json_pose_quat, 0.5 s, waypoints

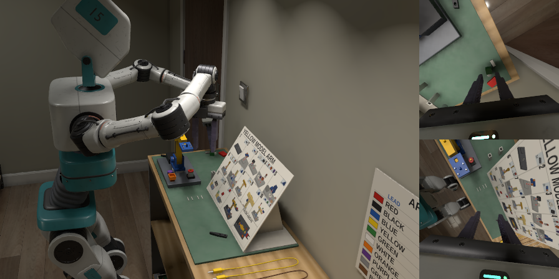R 430 -200 1075, -1 0 -100, 82 -57 0, 52. L 610 252 864, 15 -6 -99, 38 93 0, 36. Base. Camera 29 -1506 1706, 28 87 -40, 96 -29 3
{"right": {"position": [0.430, -0.200, 1.075], "rotation": [0.001, -0.885, -0.465, 0.002], "gripper": 0.052}, "left": {"position": [0.610, 0.252, 0.864], "rotation": [0.082, 0.191, 0.978, -0.017], "gripper": 0.036}, "base": [0.000, 0.000, 0.000]}

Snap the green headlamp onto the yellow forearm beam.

{"right": {"rotation": [0.001, -0.885, -0.466, 0.002]}, "left": {"position": [0.611, 0.252, 0.825], "rotation": [0.087, 0.186, 0.979, -0.015]}}
